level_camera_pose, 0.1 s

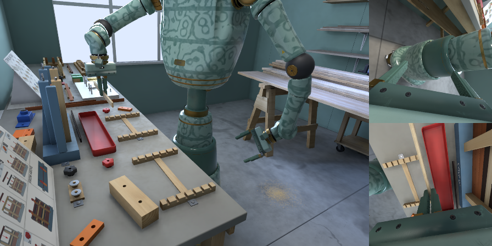R -326 270 918, 1 100 0, -87 1 -50, 5. L 294 519 933, -75 62 24, -23 -58 78, 110. Base. Camera 1258, 2 39 92, 100 -4 0
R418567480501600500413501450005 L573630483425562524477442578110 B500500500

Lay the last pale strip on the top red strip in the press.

R410557475500600500413501450000
